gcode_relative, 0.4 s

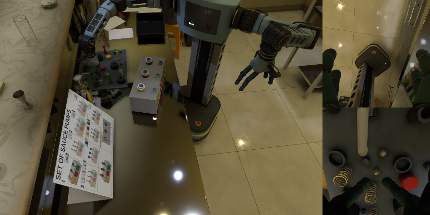R 516 -472 50, 0 0 -100, -72 -70 0, 112, tips 18 -92 115, 19 82 123, -19 17 131, -19 -17 131. L 423 379 338, 0 0 -100, 73 -69 0, 112, tips 19 66 131, 19 -66 131, -19 -66 131, -19 66 131. Base. Camera 1162 379 1000, -52 -31 -80, -51 86 0

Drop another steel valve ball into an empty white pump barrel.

T1 G91 G1 X0.3 Y-0.5 Z-19.5
